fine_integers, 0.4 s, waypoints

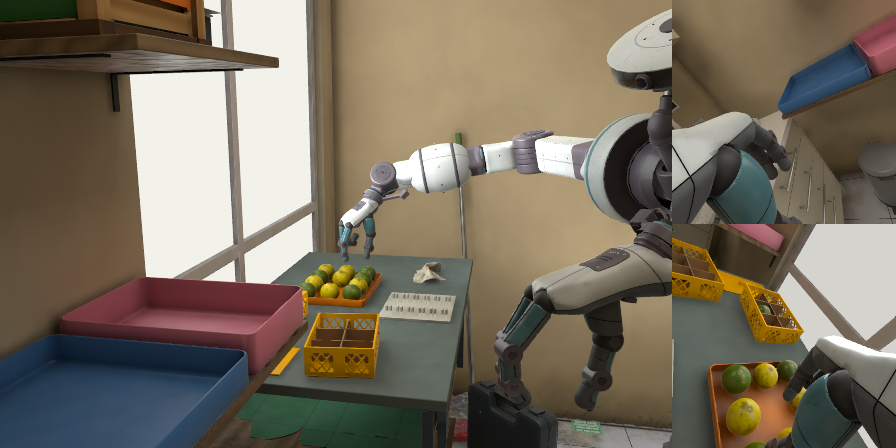R 642 -735 118, 4 2 -100, 87 49 4, 33, tips 21 21 153, 22 94 155, 9 54 92. L 536 489 273, 21 3 -98, -97 -13 -21, 59, tips 21 -18 154, 34 -97 155, 9 -98 155. Base. Camera 788 1090 574, -5 -98 -19, -100 5 -2
64206,-73530,11827,15762,26922,598,3263,2126,2124,15349,2155,9439,15485,862,5414,9249,53560,48860,27307,-22369,19589,-2017,5942,2079,-1793,15355,3393,-9742,15452,907,-9808,15457,0,0,0

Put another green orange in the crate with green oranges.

62189,-76173,8815,15674,27060,528,3242,2113,2106,15348,2152,9416,15484,861,5422,9269,53605,48871,27280,-22373,19587,-1996,5982,2080,-1804,15356,3390,-9840,15452,903,-9810,15453,-1,1,1
